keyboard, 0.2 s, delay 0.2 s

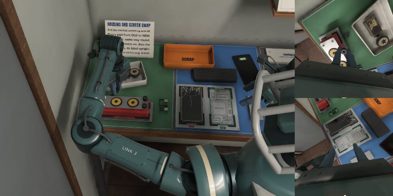R 325 874 724, -55 81 20, 36 1 93, 57. L -115 927 800, -1 100 1, 67 0 74, 16. Base. Camera 1010, 0 77 63, 100 0 0

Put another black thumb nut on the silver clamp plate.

L> a9 r1 s11 q21 x10
